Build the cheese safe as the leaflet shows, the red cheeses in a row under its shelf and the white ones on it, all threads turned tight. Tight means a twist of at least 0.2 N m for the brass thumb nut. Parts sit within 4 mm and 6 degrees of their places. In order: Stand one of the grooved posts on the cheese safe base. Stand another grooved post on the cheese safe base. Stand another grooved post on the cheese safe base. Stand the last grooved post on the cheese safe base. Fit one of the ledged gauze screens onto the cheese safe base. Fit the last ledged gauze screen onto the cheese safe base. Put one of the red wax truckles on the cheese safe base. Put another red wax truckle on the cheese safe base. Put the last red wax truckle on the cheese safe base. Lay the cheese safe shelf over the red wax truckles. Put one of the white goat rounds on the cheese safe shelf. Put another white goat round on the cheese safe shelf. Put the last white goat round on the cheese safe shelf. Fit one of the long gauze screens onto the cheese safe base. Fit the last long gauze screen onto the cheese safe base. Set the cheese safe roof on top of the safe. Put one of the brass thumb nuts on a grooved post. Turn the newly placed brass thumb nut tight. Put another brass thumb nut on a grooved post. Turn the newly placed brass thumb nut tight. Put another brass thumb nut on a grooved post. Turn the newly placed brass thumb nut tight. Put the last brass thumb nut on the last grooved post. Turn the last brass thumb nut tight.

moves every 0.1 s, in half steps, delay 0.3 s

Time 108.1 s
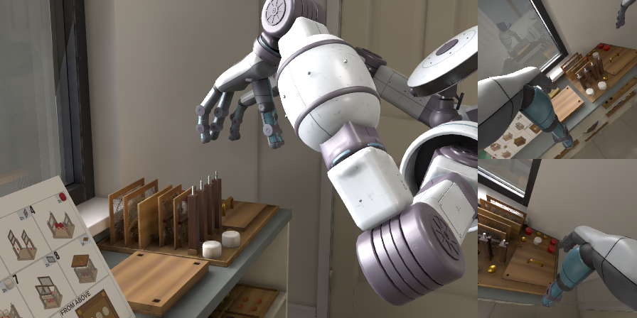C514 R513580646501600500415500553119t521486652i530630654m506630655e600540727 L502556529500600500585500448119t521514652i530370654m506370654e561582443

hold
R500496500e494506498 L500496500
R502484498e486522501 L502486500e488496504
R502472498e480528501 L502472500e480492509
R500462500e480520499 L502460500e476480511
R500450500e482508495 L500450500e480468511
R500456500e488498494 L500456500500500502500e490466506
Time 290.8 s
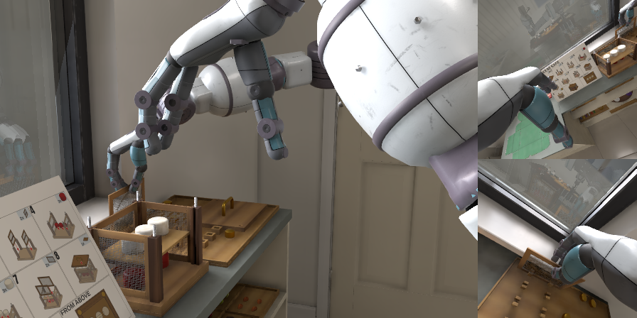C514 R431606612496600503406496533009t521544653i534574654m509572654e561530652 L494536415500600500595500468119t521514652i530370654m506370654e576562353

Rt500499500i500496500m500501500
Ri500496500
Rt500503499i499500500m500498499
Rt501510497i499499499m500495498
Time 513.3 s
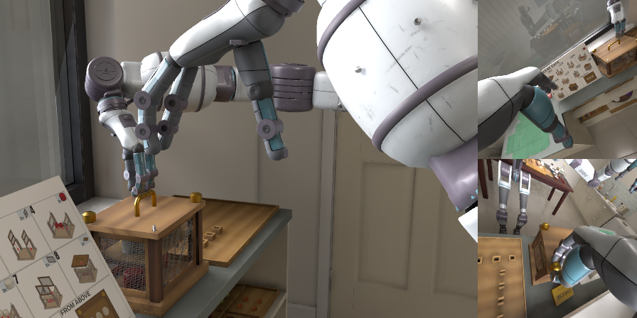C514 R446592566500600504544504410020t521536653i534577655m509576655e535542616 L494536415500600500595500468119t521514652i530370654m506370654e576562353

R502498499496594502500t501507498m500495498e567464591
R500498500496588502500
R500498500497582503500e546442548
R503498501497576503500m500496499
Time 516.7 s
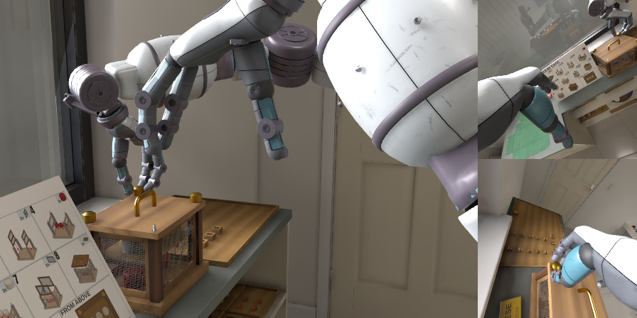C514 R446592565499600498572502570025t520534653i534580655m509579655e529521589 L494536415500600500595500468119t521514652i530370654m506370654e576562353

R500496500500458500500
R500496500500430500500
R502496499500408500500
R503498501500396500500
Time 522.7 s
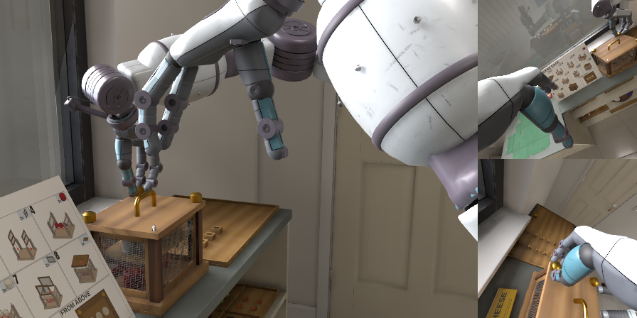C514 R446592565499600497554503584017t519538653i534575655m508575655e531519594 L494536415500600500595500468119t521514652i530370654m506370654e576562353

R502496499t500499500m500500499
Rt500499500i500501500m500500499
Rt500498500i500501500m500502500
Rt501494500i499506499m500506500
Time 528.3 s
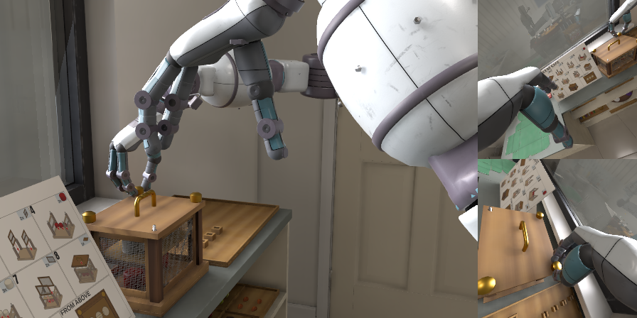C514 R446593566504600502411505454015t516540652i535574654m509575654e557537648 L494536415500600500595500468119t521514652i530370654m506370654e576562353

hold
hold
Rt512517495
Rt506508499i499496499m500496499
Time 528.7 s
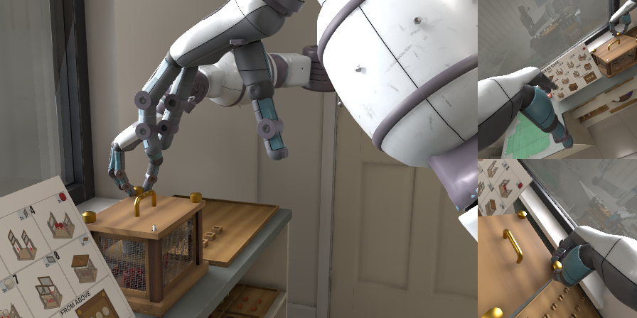C514 R446593566504600501401504484015t516540652i534574654m509576654e556533647 L494536415500600500595500468119t521514652i530370654m506370654e576562353

Rt499500500i499500500m500500501
Rt500499500i500501500m500501500
hold
Rt501500499i500500499m500501499
Rt500499500i500501500m500502500
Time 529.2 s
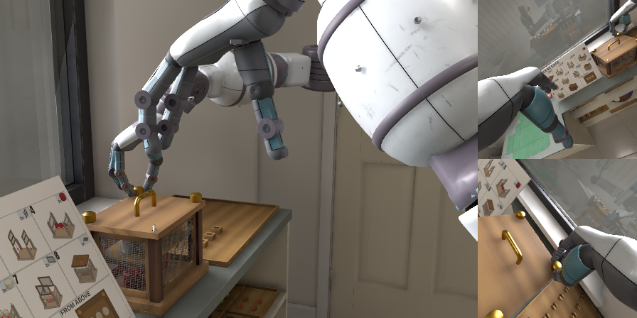C514 R446593566504600502401504484017t516539653i534575655m508576655e556533647 L494536415500600500595500468119t521514652i530370654m506370654e576562353

Rt500496500i500504500m500505500
Rt500496500i500504500m500504500
Rt500498500i500504500m500502500
Rt502500500i500502500
R500498500t503499500i500503500m500502500
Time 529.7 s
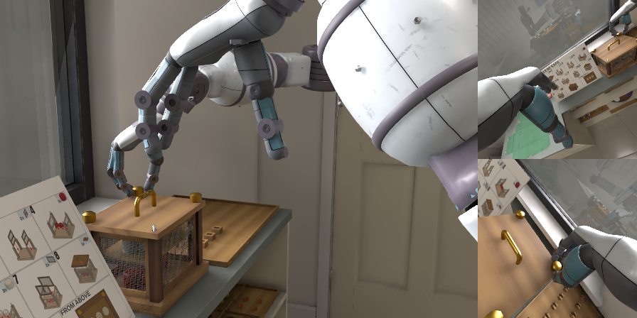C514 R446593566504600502401504485023t516536653i534579655m508580654e556533647 L494536415500600500595500468119t521514652i530370654m506370654e576562353

R500496500t504499501i499503500
R500494500500508500500i499502500m501502500
R500494500500518500500t502499500
R500496500500532500500t502500500
R502498499500546500500e485478478
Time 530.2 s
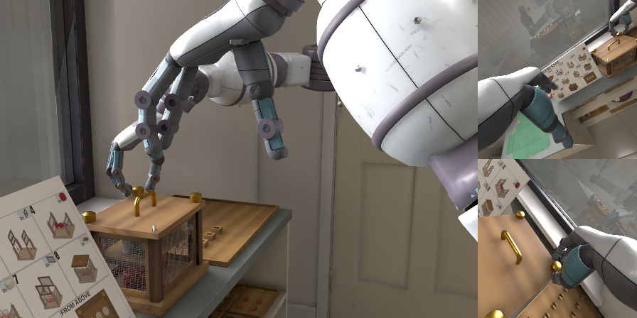C514 R446592566504600502401504485029t519533653i534583655m508583654e556532647 L494536415500600500595500468119t521514652i530370654m506370654e576562353

R501502497500546500500
R499506498500538500500
R500510500502524499500t500503500i500496500m500496500
Rt500505500i500495500m500495500
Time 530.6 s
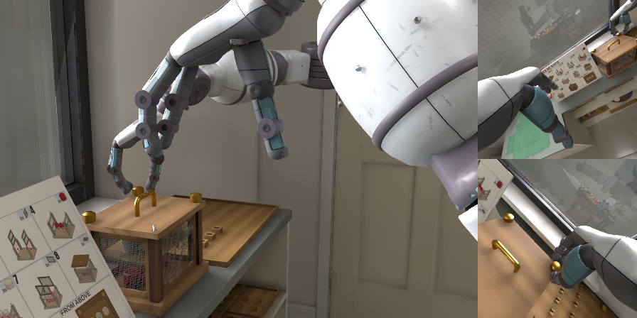C514 R446591566504600500401504512030t521533653i533584655m509583654e553529643 L494536415500600500595500468119t521514652i530370654m506370654e576562353

Ri500495500
Rt500504500i500495500m500495500
Rt500504500i500495500m500495500
Rt500499500i500500499m500495500
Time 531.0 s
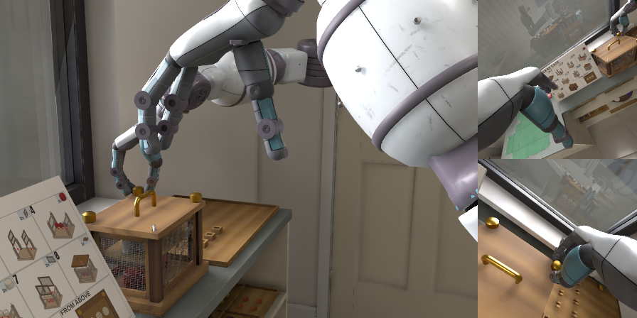C514 R446593566504600500404504526025t521535653i533581655m509580654e552529641 L494536415500600500595500468119t521514652i530370654m506370654e576562353

Rt500505499i500497499m500498499
Rt501514496i499493498m499495497
Rt502523492i498489497m499491495
R500500500t502515495i499492498m499494497
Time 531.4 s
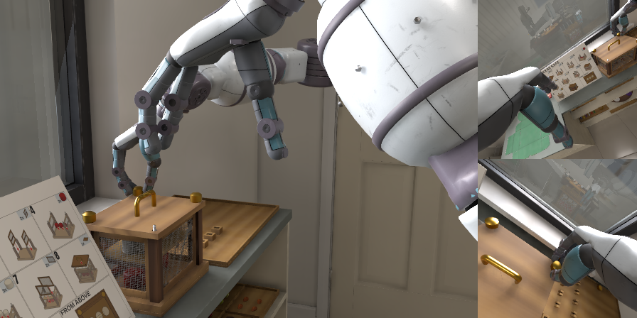C514 R446593566504600500404504526020t521537653i534578655m509576655e552529641 L494536415500600500595500468119t521514652i530370654m506370654e576562353

R500500500500508500500t502516495i499491497m500492497
R500500500500520500500
R500498500500532500500e484486476
R500498500500544500500t503517495
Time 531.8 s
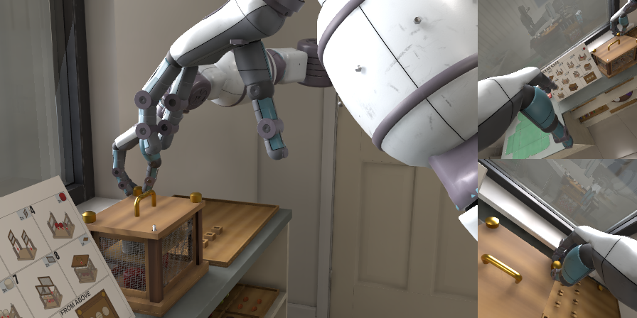C514 R446593566504600500404504527016t521540652i534577655m509576654e552529641 L494536415500600500595500468119t521514652i530370654m506370654e576562353

R499498498500550500500
R499498498502552499500t505520494i497490497m499490496
R500498500502552499500t508522493i497490497m499488495e474490457
R500498500502552499500
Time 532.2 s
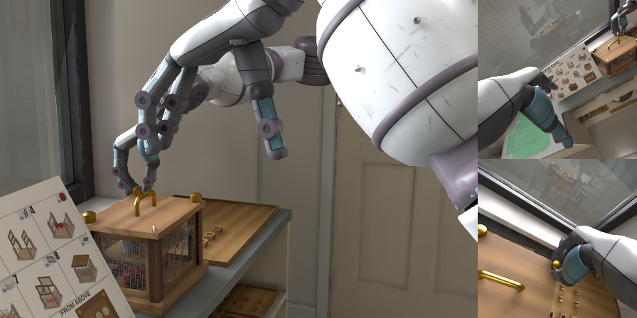C514 R446593566504600499414504551016t518540652i535576654m509576654e548527635 L494536415500600500595500468119t521514652i530370654m506370654e576562353

R500498500502552499500t511522493
R502498499502552499500t512522493e471500451
R502498499502546499500
R502498499502536499500
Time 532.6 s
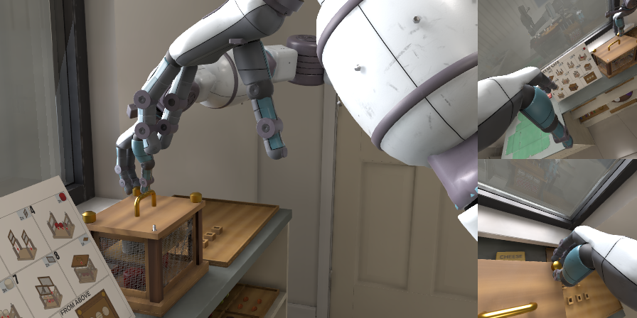C514 R446593566503600498435504576015t516540652i534575654m509576654e543526629 L494536415500600500595500468119t521514652i530370654m506370654e576562353

R502498499502524499500t514522493i498490497
hold
R502498499499504498500
R500498500t515522493i497488496
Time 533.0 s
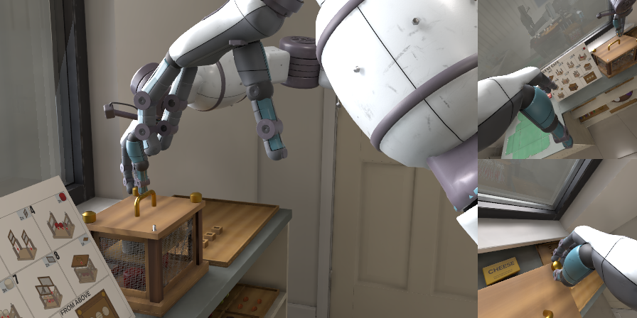C514 R446593566502600497465503594014t515541652i534575654m509576654e538527620 L494536415500600500595500468119t521514652i530370654m506370654e576562353

Rt513521494i497488496m499491496
Rt506510497i498494498m500496498
Rt499500500i501500500m500501500
Ri500501500
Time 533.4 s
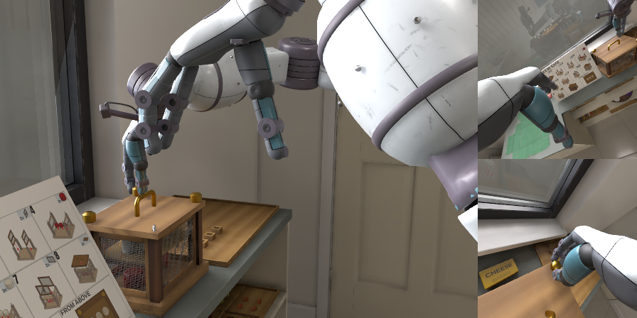C514 R446593566503600497467503594014t517541652i535576655m509574654e538528619 L494536415500600500595500468119t521514652i530370654m506370654e576563353

Rt500499500m500501500
Ri499501500m500501500
Rt501499500i500501500m500502500
Rt502495500i500505500m500506500
Rt504494500i499505499m500506500
Rt504496500i499503499m500505500
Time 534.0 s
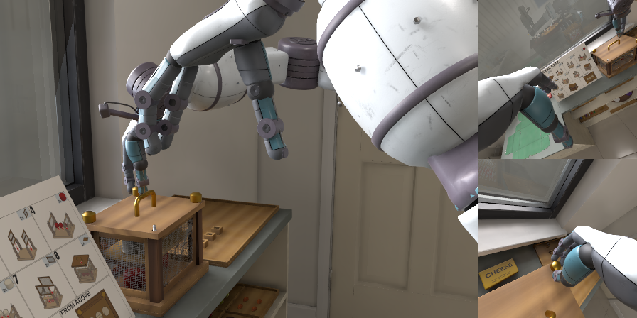C514 R446592566503600497468504595019t516538652i535579655m509577654e538528619 L494536415500600500595500468119t521514652i530370654m506370654e576563353

Rt503499501i499501500
R500488500t502500501m500500501
R500468500i500499500m500499500
R500458517500490500500m500499500e513472516
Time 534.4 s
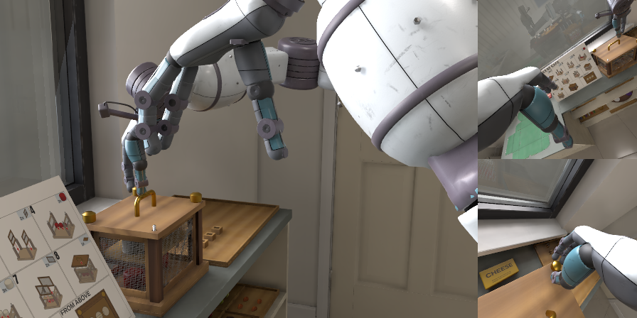C514 R446592566503600497468504595029t519533652i534583654m509583654e538528619 L494536415500600500595500468119t521514652i530370654m506370654e576563353

R501462545501476502500e530472546
R500472574501460502500e549480577
R500486591500448500500e563494597
R499492598498442501500e573504604
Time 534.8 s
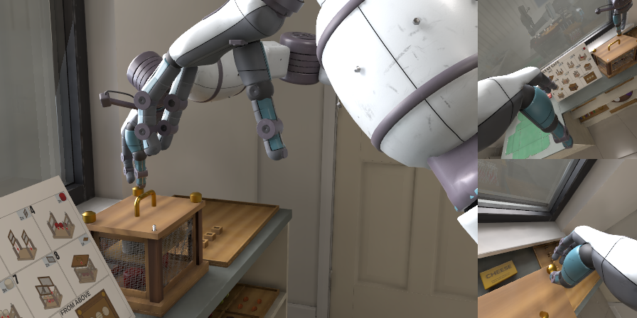C514 R446586568503600498463503593028t521533653i534582654m509582654e539525620 L494536415500600500595500468119t521514652i530370654m506370654e576562353

R498496591498438501500i500501500e575510599
R500498584498438501500e572514587
R500496580499438503500e572520581
R500500580499438503500e569524573
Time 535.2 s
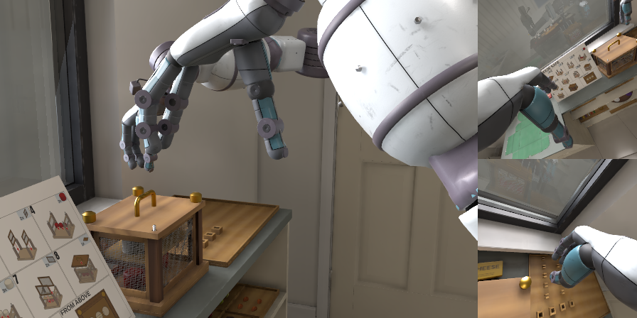C514 R446583587504600499431503572028t521533653i534582654m509582654e551522638 L494536415500600500595500468119t521514652i530370654m506370654e576562353

R498496579499438503500
R499500578498438501500
R499502576498438501500m500501500
R497502577498438501500t501499500
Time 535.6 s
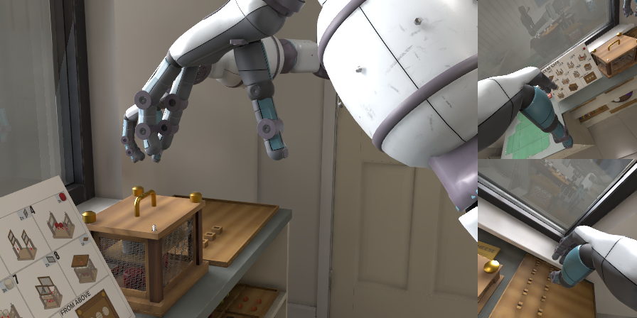C514 R445582605504600501404503528029t521533653i534583654m509582654e569527658 L494536415500600500595500468119t521514652i530370654m506370654e576563353

R497502577498438501500
R498504579498440501500e512534513
R498508581498440501500e499530503
R497514583500440500500
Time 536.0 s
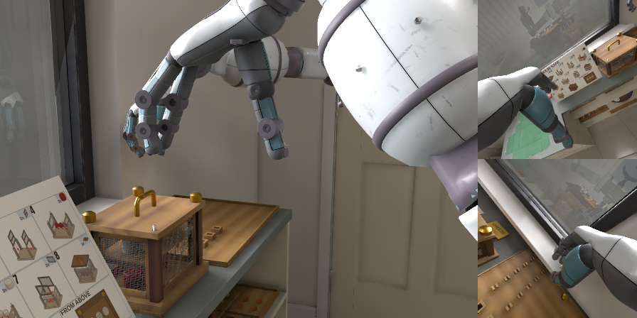C514 R445583622504600501402504482030t521533653i534583654m509583654e576535665 L494536415500600500595500468119t521514652i530370654m506370654e576563353

R498522585500438500500
R498542585501438497500
R496560586501440497500
R495582573502454499500i500501500m500501500
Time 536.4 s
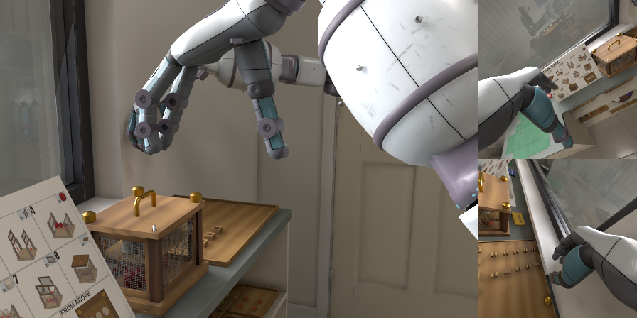C514 R445585639503600501420503440030t522532653i534583654m509583654e573542663 L495536415500600500595500468119t521514652i530370654m506370654e576562353

R497600557502474499500e459534463
R500610541504488498500
R501612523
R500602511t500499500
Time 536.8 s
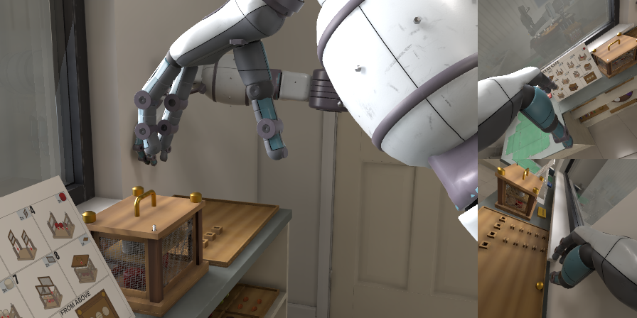C514 R444602655502600501444502417031t522532653i534584654m509584654e562551655 L494536415500600500595500468119t521514652i530370654m506370654e576562353

R499584503
R498552501
R500524500
hold
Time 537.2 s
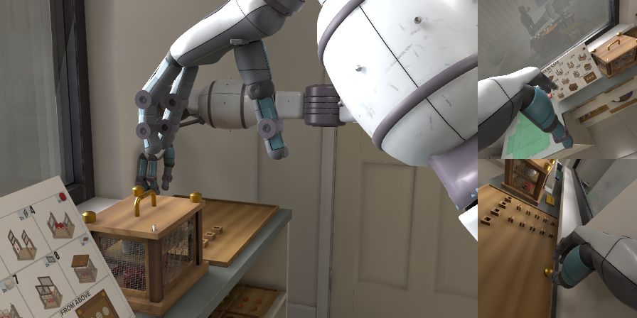C514 R444623658502600502446503416032t522532653i534584654m509584654e560561651 L494536415500600500595500468119t521514652i530370654m506370654e576562353

hold
hold
hold
R499512498t500501500i499501500
